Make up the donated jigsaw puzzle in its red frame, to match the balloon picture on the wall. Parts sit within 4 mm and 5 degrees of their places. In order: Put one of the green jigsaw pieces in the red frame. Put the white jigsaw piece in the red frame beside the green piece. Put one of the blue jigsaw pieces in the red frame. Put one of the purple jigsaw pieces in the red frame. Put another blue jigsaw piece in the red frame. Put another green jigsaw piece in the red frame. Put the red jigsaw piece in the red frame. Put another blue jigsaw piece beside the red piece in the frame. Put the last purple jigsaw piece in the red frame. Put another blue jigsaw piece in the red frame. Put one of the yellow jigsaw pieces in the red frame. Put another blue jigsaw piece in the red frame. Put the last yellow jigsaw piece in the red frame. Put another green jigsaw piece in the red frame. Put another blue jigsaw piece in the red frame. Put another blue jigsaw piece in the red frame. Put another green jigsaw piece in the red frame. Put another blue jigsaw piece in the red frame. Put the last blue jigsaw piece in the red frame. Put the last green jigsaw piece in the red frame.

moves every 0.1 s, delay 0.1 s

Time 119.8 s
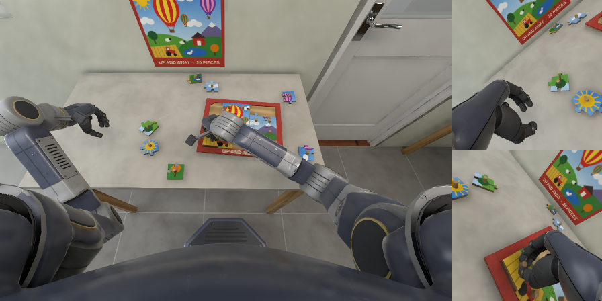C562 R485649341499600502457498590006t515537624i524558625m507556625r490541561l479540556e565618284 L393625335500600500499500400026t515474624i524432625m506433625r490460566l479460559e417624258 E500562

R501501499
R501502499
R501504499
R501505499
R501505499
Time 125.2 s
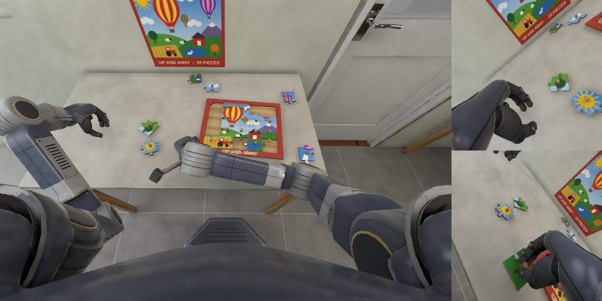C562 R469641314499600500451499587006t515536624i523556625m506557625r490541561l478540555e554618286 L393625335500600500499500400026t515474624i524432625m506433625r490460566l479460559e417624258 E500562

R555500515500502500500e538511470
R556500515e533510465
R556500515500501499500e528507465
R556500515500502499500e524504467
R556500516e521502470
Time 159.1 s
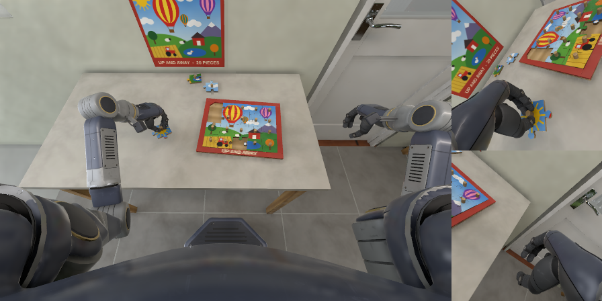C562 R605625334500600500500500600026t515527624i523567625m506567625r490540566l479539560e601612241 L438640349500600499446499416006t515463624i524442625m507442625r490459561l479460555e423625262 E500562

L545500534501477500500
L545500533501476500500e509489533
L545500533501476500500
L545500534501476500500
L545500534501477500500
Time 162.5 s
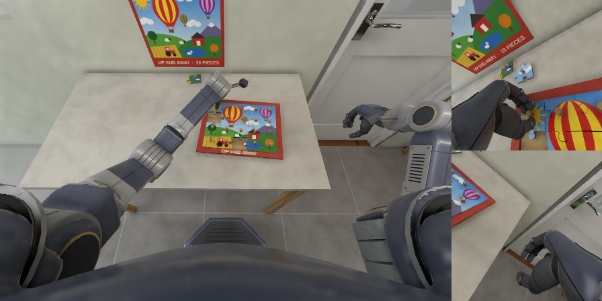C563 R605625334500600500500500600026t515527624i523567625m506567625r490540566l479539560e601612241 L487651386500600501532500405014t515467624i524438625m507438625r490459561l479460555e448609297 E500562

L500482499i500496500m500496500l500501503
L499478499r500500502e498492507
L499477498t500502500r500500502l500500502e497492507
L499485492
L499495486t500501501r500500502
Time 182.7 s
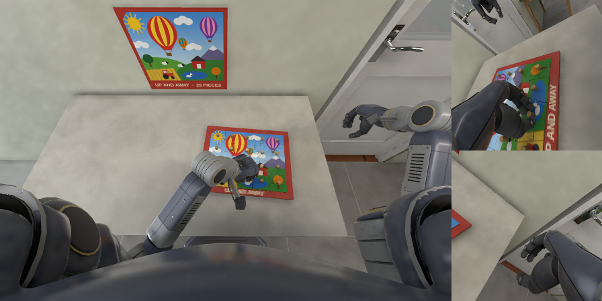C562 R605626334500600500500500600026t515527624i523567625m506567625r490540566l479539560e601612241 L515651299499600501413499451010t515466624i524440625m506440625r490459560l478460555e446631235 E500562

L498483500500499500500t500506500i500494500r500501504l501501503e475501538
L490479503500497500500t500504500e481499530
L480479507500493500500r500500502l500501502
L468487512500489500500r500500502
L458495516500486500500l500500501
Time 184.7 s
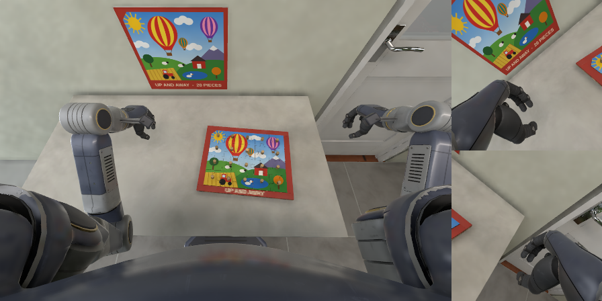C562 R605625334500600500500500600026t515527624i523567625m506567625r490540566l479539560e601612241 L432625334501600499496500400026t515474624i524433625m506433625r490460566l479461559e424627253 E500562

hold
hold
L500500499
hold
hold
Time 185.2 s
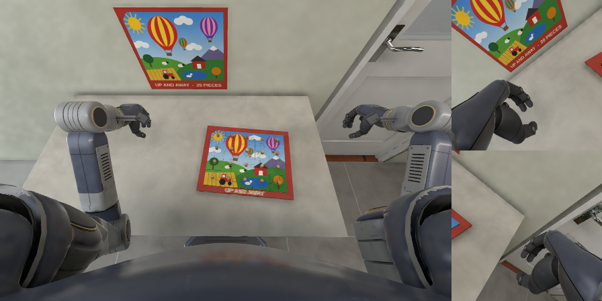C562 R605626334500600500500500600026t515527624i523567625m506567625r490540566l479539560e601612241 L429625335500600500499500400026t515474624i524433625m506433625r490460566l479461559e423627253 E500562

hold
hold
hold
hold
hold
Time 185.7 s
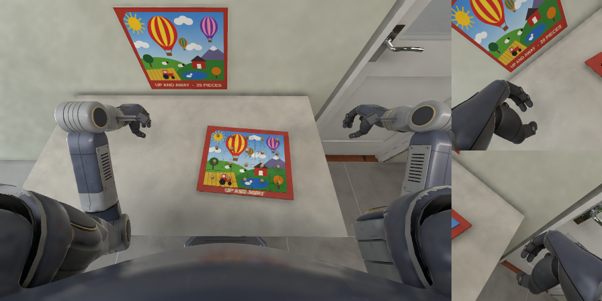C562 R605626334500600500500500600026t515527624i523567625m506567625r490540566l479539560e601612241 L429625335500600500499500400026t515474624i524433625m506433625r490460566l479461559e423627253 E500562

done
